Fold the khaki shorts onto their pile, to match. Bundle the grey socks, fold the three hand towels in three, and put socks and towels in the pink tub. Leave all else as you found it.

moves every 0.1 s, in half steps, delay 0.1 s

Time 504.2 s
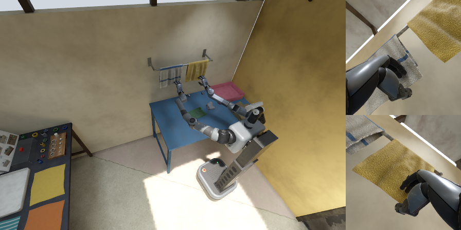C549 R593772628455535582484406530041t517518623i526575625m506575624r485575621e693795536 L527772604463534586513594469040t517482624i526425625m506425624r485425621e563776469

R499498498501500502500
hold
hold
R498500508 L498500508
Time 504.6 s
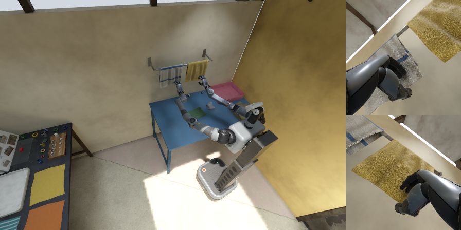C549 R592772628455534583484406530041t517518623i526575625m506575624r485575621e692794536 L527771604463534586513594469040t517482624i526425625m506425624r485425621e563776469

R495500515 L495500515
R496500512 L498498511
hold
L500500500
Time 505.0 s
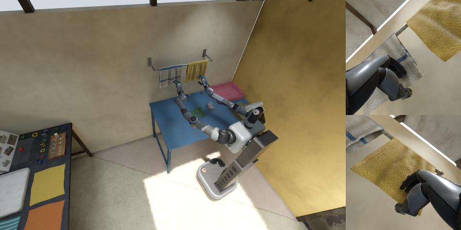C549 R592772631455534583484406530041t517518623i526575625m506575624r485575621e691792536 L526771606463534587513594469040t517482624i526425625m506425624r485425621e565774472

hold
hold
hold
L500500500
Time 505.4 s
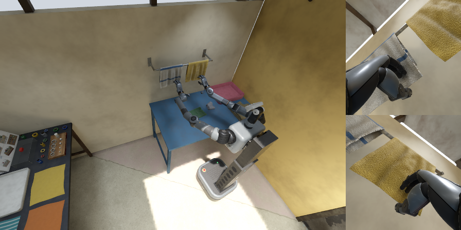C549 R592772631455534583484406530041t517518623i526575625m506575624r485575621e691792536 L526771606463534586513594469040t517482624i526425625m506425624r485425621e565774472

R501498497
hold
hold
hold
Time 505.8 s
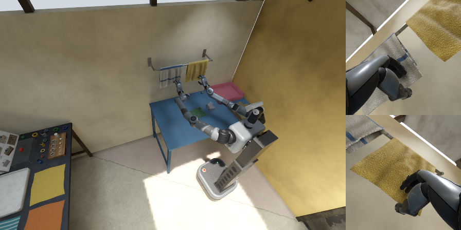C549 R592772630455534583484406530041t517518623i526575625m506575624r485575621e691792536 L526772606463534586513594469040t517482624i526425625m506425624r485425621e565774472

hold
hold
hold
R502506499e501506502 L500506500e500508500
R502520499e501520502 L500520500e500522500
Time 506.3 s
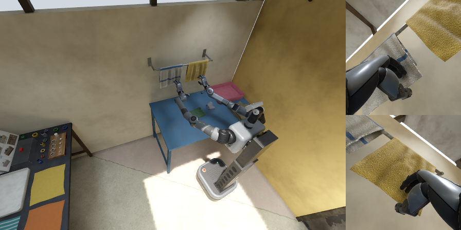C549 R592772630455534583484406530041t517518623i526575625m506575624r485575621e691792536 L526772606463534586513594469040t517482624i526425625m506425624r485425621e565774472

R500536500e500536500 L500538500e500536500
R498548501e499542498 L500550500e500544500
R498554501e500542500 L500552500e503544501
R500546500e500540500 L500544500e501540502
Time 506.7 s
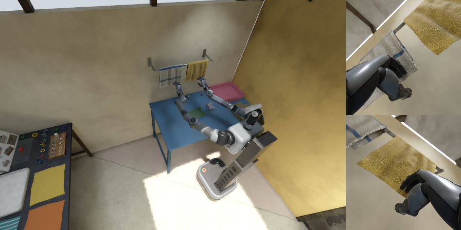C549 R592779630455534583484406530041t517518623i526575625m506575624r485575621e691799536 L526779606463534586513594469040t517482624i526425625m506425624r485425621e565781472

R502536499e500540500 L502538499e501538502
R502534499e500538500 L502534499e500538500
R500532500e500536500 L500532500e500538500
R500524500e498534501 L500524500e497534499
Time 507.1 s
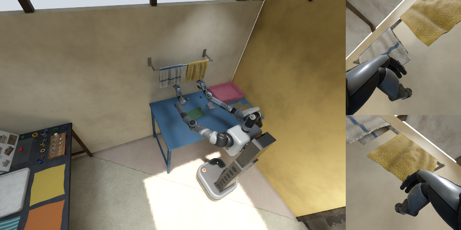C549 R592789630455534583484406530041t517518623i526575625m506575624r485575621e691808536 L526788606463534586513594469040t517482624i526425625m506425624r485425621e565790472

hold
hold
hold
hold
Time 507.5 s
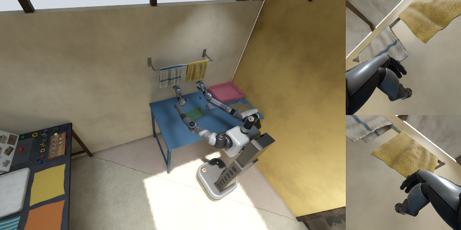C549 R592791631455534583484406530041t517518623i526575625m506575624r485575621e691812536 L526791606463534586513594469040t517482624i526425625m506425624r485425621e565794472

hold
R503510491493500497500 L508510490493500497500
R507518478488500493500 L518516476490498495500
R509520470486500490500 L520518465486498493500e485560459
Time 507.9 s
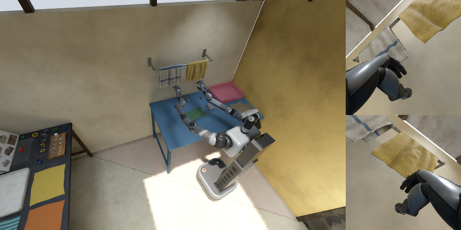C549 R592793630455536582483407532041t517518623i526575625m506575624r485575621e692814536 L527793605463536586514593467040t517482624i526425625m506425624r485425621e564795470

R510522467485498491500 L524520460483498492500e487556458
R511528466482498490500 L527524461482498495500
R515532464480500487500 L529532460478498493500
R514536462477500486500 L532536458476498489500
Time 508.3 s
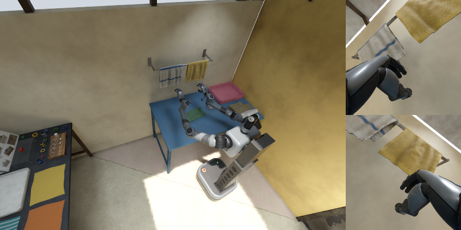C549 R595798623457549576477413543041t517518623i526575625m506575624r485575621e694821532 L532798597465548580520588456040t517482624i526425625m506425624r485425621e561807461

R513538458477498486500 L535542455473498489500
R512540456476498485500e527508501 L534544457473498489500
R514544460473498484500 L534544461473498489500
R513544461473496484500 L535544463472500487500
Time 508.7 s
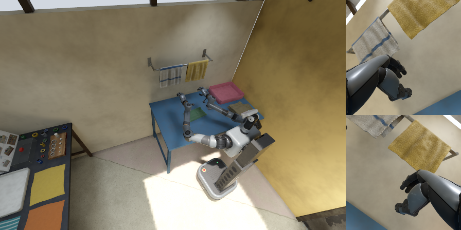C549 R598807613463565566468424556041t517518623i526575625m506575624r485575621e700825531 L539807587468565569528576441040t517482624i526425625m506425624r485425621e553803451

R514544462476496485500 L538544463472500487500
R513544461476496485500 L538544463473500489500
R514544460476494485500 L539544465473502489500
R514544460476494485500 L542546466473502489500
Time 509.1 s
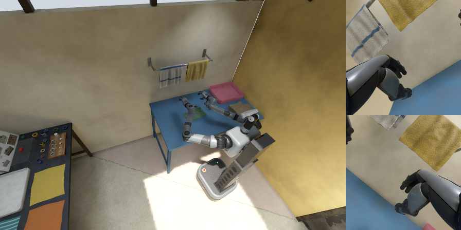C549 R601817604469580551458440568041t517518623i526575625m506575624r485575621e704827530 L548817578475580554534560428040t517482624i526425625m506425624r485425621e550798446

R514546460475496483500 L541546468473502489500
R514548462475496483500 L540548469472502490500
R513550465476494485500e510500501 L536548472473500489500
R511550469476494485500 L533550474473500489500
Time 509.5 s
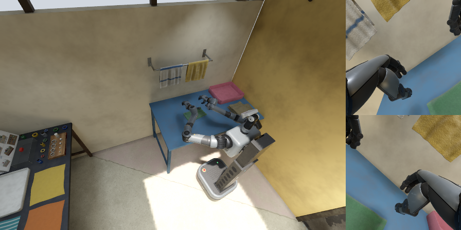C549 R605828595478591534449460576041t517518623i526575625m506575624r485575621e706828529 L557828571483591537537541417040t517482624i526425625m506425624r485425621e549796445

R511554473476496485500 L531554478472502487500
R508556476476496485500 L524556482473502489500
R505560482477494484500 L517560486473502489500
R504564488479496485500 L512564490476500489500e509502521
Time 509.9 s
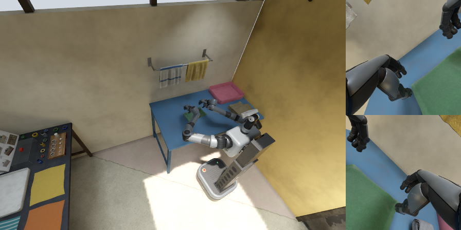C549 R608840588489598516442480579041t517518623i526575625m506575624r485575621e707829529 L564840565492598518539520410040t517482624i526425625m506425624r485425621e550796447

R503570491482498488500 L507570493480500491500
R503574493486498490500 L504574495486500493500
R502566496491500494500 L501566497491500497500
R502548499495500496500 L502548499493500497500
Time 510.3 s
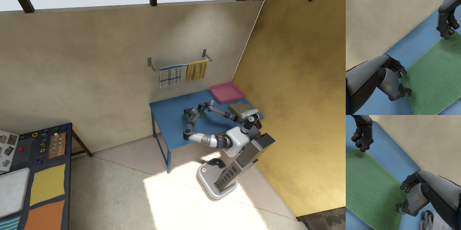C549 R609856585499600502439497579041t517518623i526575625m506575624r485575621e705830528 L566856562499600503540503408040t517482624i526425625m506425624r485425621e552799451

R502526499496500498500 L500524500
L500506500
hold
L500504500
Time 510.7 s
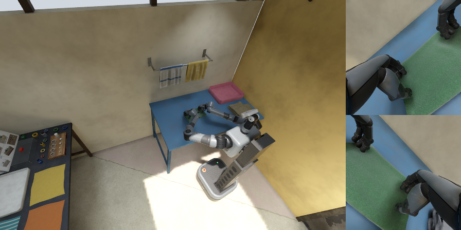C549 R609862585500600500439500579040t517519623i526575625m506575624r485575621e704831527 L566862562500600500540500408040t517482624i526425625m506425624r485425621e553801452

hold
Rm500499501 L500502500
hold
Ri500499500 L500504500t499499500
hold
L500504500
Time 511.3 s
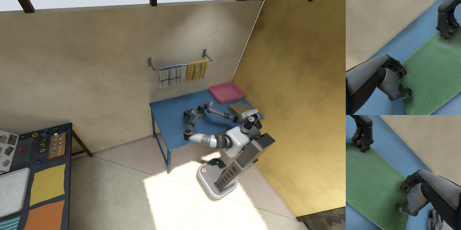C549 R609862585500600500439500579040t517519623i526575625m506575625r485575621e704831527 L566862562500600500540500408039t516481624i526425625m506425624r485425621e553801452

hold
Lm500500501
Rt500499501
hold
Rm500500499 Li500500499
B501500500
Lt501500500m500499500 B502500500
B503500500
B504500500
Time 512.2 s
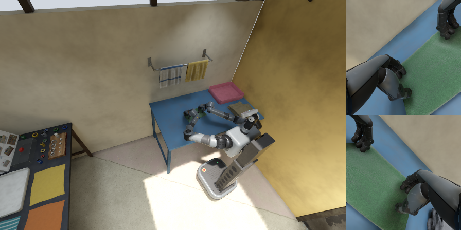C549 R609862585500600500439500579040t517518624i526575625m506575624r485575621e704831527 L566862562500600500540500408039t516481624i526425624m506426625r485425621e553802452

Rt500501499 Li500499501 B505500500
Ri500501500 B506500500
Rm500501501 Lm500498500 B506500500
Lt500499500 B506500500
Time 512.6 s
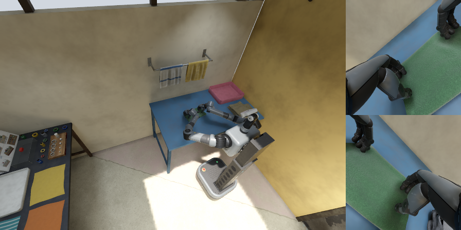C549 R608862587500600500439501579040t517518624i526574625m506575624r485575621e703831529 L565862564500600500540500408040t517482624i526425625m506425625r485425621e552802454

Rt500501500i500502500 L498504501 B507500501
B508500501
B509500500
Rt500502500 Lt499499500 B509500500
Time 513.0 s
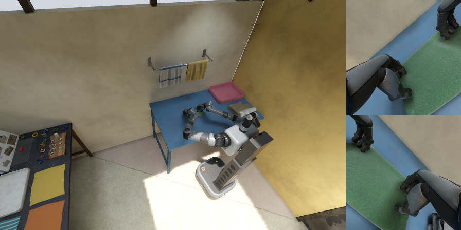C549 R606862590500600500439500579041t517518623i526575624m506575625r485575621e701831532 L564862567500600500540500408040t517482624i526425625m506425624r485425621e551802457

B509500500
B510500500
B510500500
B510500500
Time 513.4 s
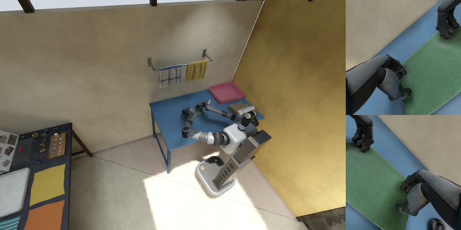C549 R604862593500600500439500579040t517519624i526575624m506575625r485575621e699831535 L562862570500600500540500408040t516482624i526425625m506425624r485425621e549802460

B511500500
B511500500
B511500500
Lt501499499 B511500500
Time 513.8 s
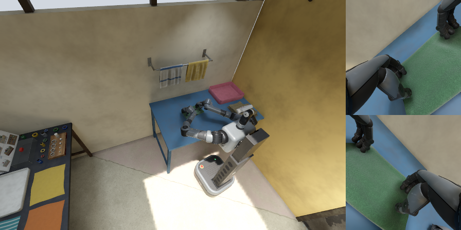C549 R602862597500600500439500579040t517519624i526575624m506575625r485575621e697831539 L559862574500600500540500408040t516482624i526425625m506425624r485425621e546802464

Ri500501501 B510500500
Rm500501500 Lt501499500 B510500500
B510500500
Rt500501500m500502500 B510500500
